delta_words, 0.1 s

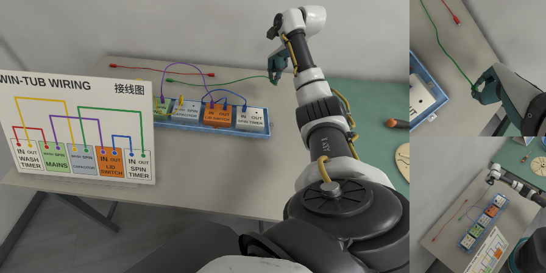R 280 457 625, 7 93 -35, -24 36 90, 1, tips 16 35 124, 16 58 126, 7 44 64, -10 42 57, -22 41 52. Base. Camera 557, 2 80 60, 100 -3 0

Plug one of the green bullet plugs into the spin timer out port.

R left 4 up 18 near 23 tipnear 4 ccw 4 tipleft 13 close 1t501512496i502487496m500501499r500500499l500500500 B500500500
